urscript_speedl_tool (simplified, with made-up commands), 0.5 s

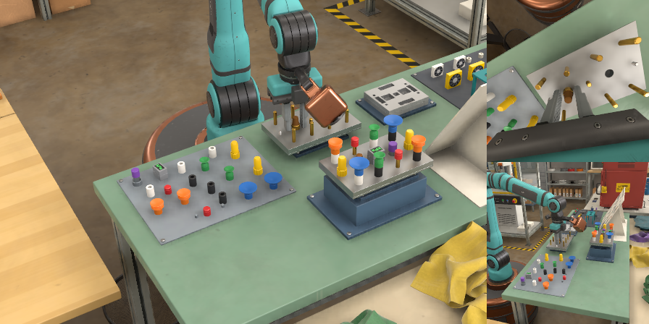R 56 1015 1489, 0 100 0, 96 0 27, 26. Camera 1068, -4 60 80, 100 6 0

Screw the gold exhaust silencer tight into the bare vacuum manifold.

speedl(in_tool([0.001, 0.000, 0.000, 0.01, 0.00, -2.09]), a=5)
rq_move(195)
